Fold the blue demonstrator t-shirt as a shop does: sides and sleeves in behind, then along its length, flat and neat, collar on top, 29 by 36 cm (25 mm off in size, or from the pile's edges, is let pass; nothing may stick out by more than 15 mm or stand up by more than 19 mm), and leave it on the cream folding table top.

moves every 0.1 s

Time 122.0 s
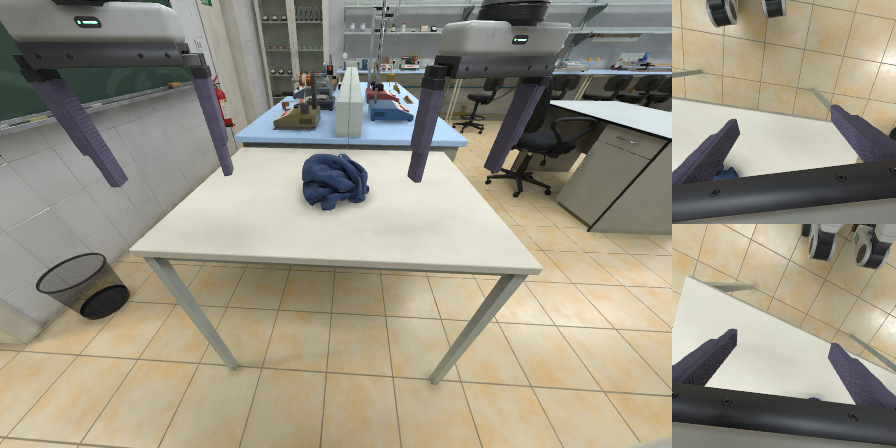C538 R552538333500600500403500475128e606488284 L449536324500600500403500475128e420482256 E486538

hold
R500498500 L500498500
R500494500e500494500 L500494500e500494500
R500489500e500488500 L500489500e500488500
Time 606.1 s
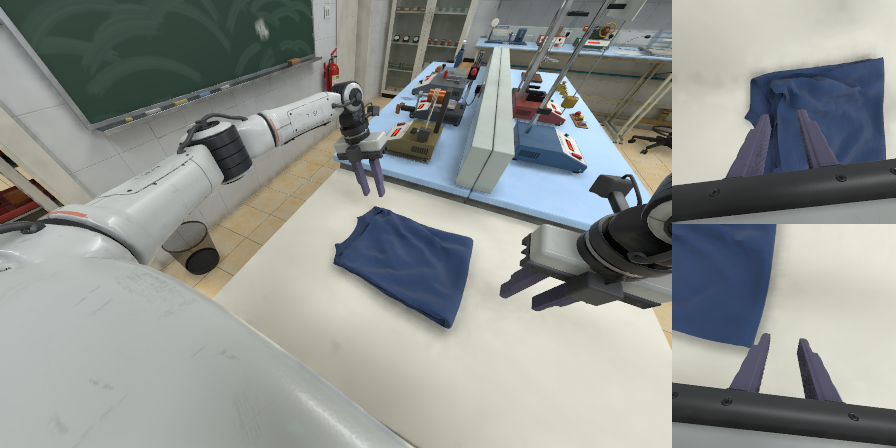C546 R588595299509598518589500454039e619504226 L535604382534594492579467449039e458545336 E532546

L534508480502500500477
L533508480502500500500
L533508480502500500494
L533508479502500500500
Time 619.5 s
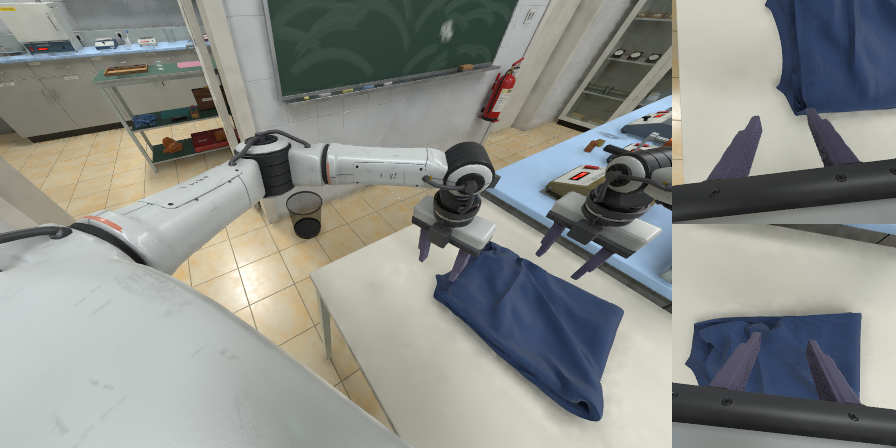C546 R636610327524597505547493412064e608526252 L565610324518598503565490425064e479548331 E532546

R501500499 L516499489500504500500 B500500522
R501500499 L516499489500505500500 B500500522
R501500499 L516500489500505499500 B500500521
R501500499 L515500489500504499500 B500500520
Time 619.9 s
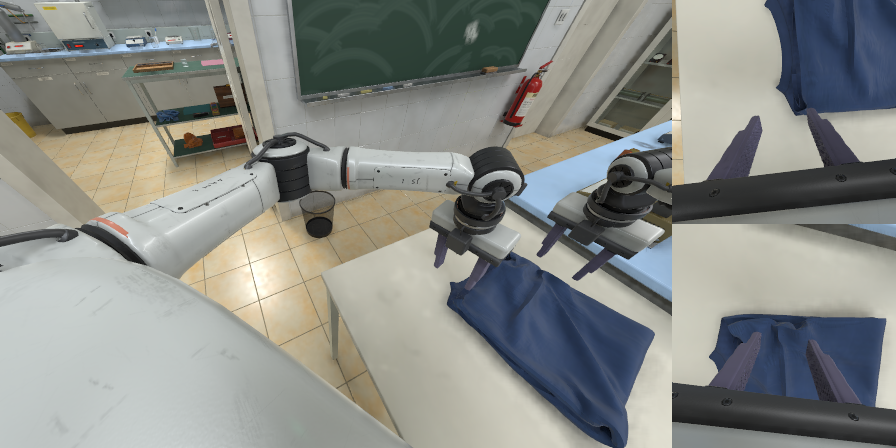C546 R636610327524597505547493412064e608526251 L573610319518598501560490421064e486548328 E532546

R502500498500501500500 L514500489500504500500 B500500519
L514500489500504500500 B500500519
R501500498 L513500489500504500500 B500500518
R501500498 L512500489500503500500 B500500517
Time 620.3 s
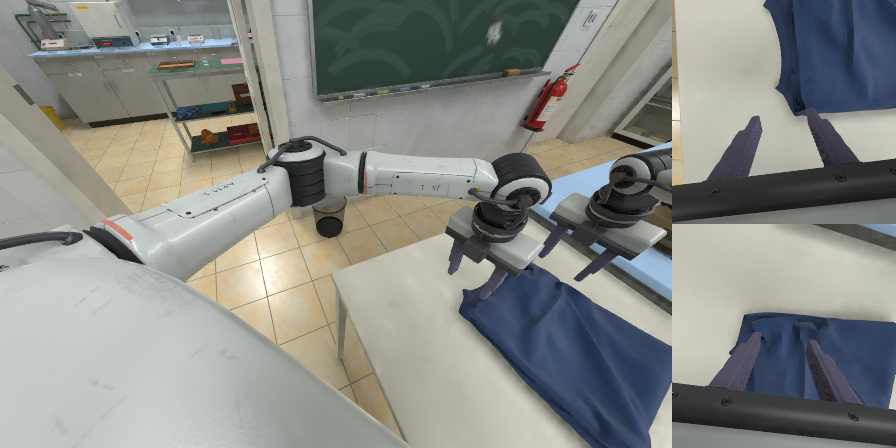C546 R637610326524597505546493411064e609526251 L579610314518598500555490417064e492547324 E532546

L512500489500503500500 B500500516
R501500499 L512500490500504499500 B500500516
R501500498500501500500 L510500491500503499500 B500500515
R502500498 L509500491500503500500 B500500513
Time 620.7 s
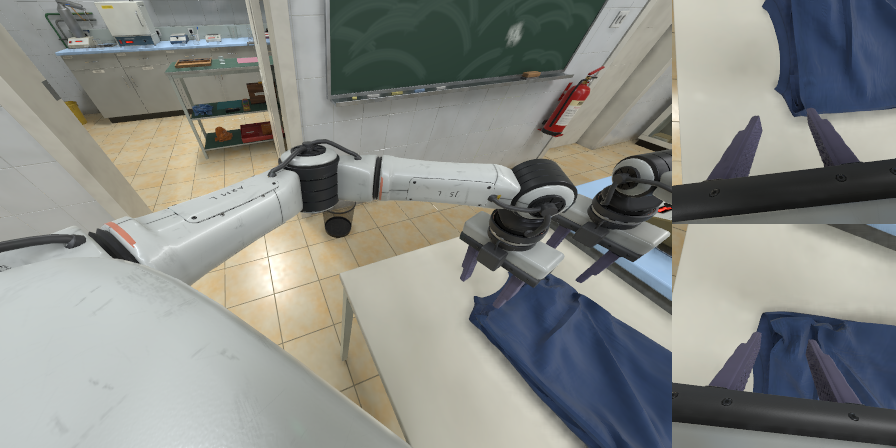C546 R637610325524597505545493411064e609526250 L584610310519598499551489415064e497547321 E532546

R502500498 L509500490500503500500 B500500512
R502500497 L509500491500503500500 B500500512
R501500498 L508500493 B500500511
R502500498 L507500493500502500500 B500500509
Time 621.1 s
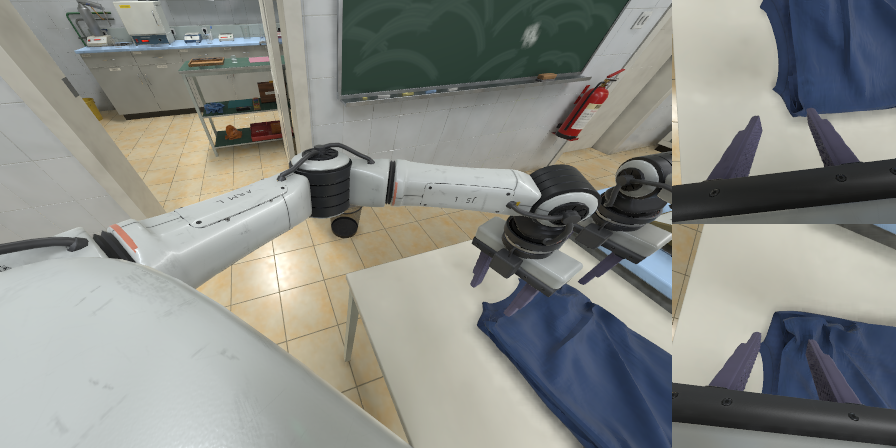C546 R638610324524597505545493411064e610525249 L587610306519598498547490413064e501547318 E532546

R502500498500501500500 L506500493500502500500 B500500508
R502500497 L506500494500502500500 B500500508
R502500498 L505500495500502500500 B500500507
R502500498 L504500495 B500500505
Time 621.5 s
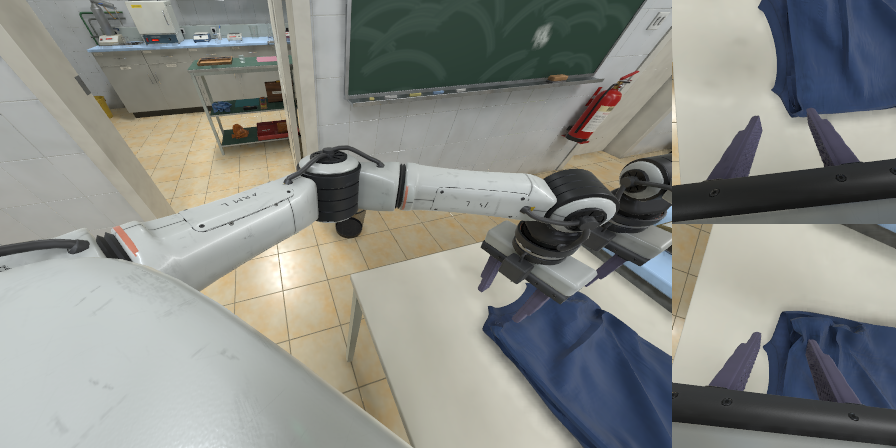C546 R639610323524597504544493411064e611525249 L590610303518598498545490411064e503547316 E532546

R502500497501501500500 L504500495500501500500 B500500504
R502499497 L504500496
R502499498 L503500497500501500500 B500500501
R502500498 L502500498
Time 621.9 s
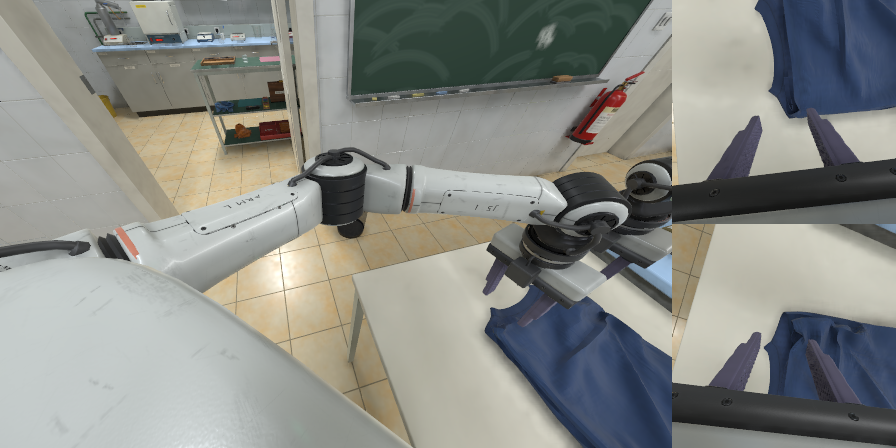C546 R640610322525597505543494410064e612524247 L592610302518598497543490411064e505546315 E532546

R502501498
hold
R500500499
R500500499499501500500 L501500499500501500500
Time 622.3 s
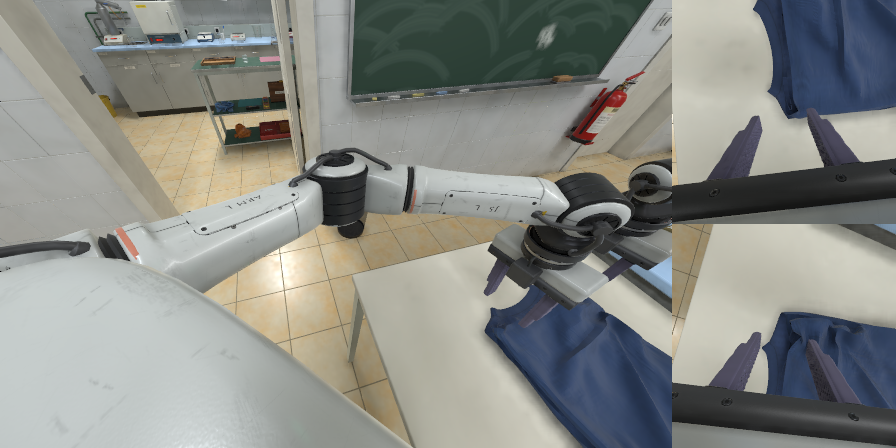C546 R640610321524597505543494410064e612524247 L592610301518598497543490410064e505546314 E532546

hold
R500501500500500500500
R500500500
hold
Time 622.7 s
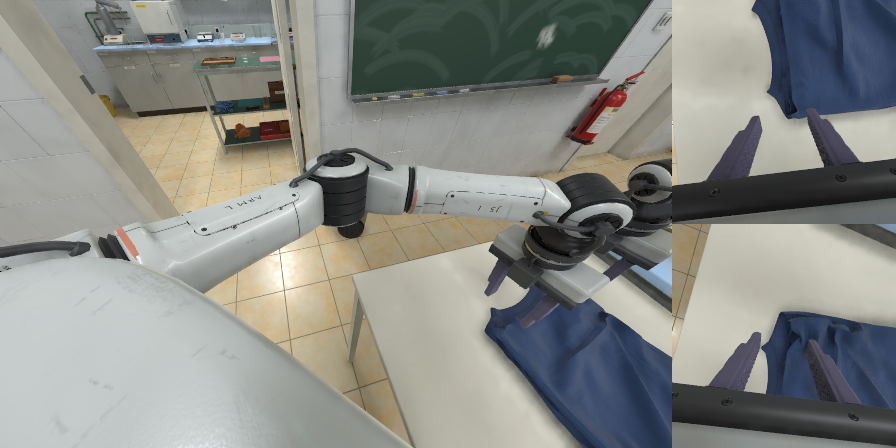C546 R640610321525597504543493410064e612524247 L592610301518598497542490410064e506546314 E532546

hold
E497501
E481501
E452502
